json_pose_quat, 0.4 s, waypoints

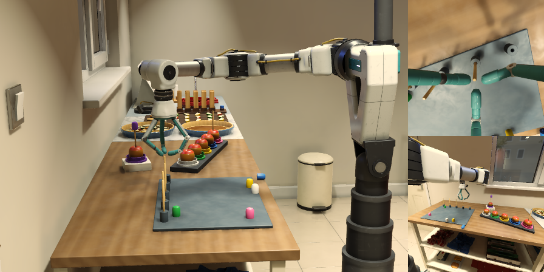R 643 -119 912, 0 0 -100, -77 -64 0, 18, tips 0 -15 167, 14 8 167, -13 8 167. Base. Camera 571 1597 1379, -3 -98 -22, -100 3 -1
{"arm": {"position": [0.643, -0.119, 0.912], "rotation": [0.001, 0.906, -0.423, 0.000], "gripper": 0.018, "thumb": [0.000, -0.015, 0.167], "index": [0.014, 0.008, 0.167], "middle": [-0.013, 0.008, 0.167]}, "base": [0.000, 0.000, 0.000]}

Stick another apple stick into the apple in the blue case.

{"arm": {"position": [0.642, -0.120, 0.852], "gripper": 0.010, "thumb": [0.000, -0.012, 0.166], "index": [0.010, 0.006, 0.166], "middle": [-0.010, 0.006, 0.166]}}
